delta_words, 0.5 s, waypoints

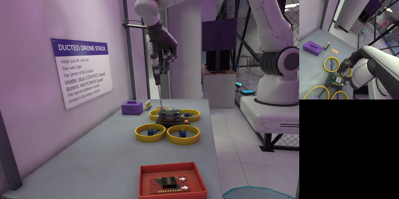R 45 76 836, 0 100 -1, 44 1 90, 47, tips 21 32 177, 34 101 178, 9 101 178, -14 56 94, -30 55 84. Base. Camera 1215, -2 25 97, 100 8 0

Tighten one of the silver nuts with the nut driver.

R up 3 ccw 59 tipleft 1 close 1t500501500i500499499m500500499r500501500l500500500 B500500500
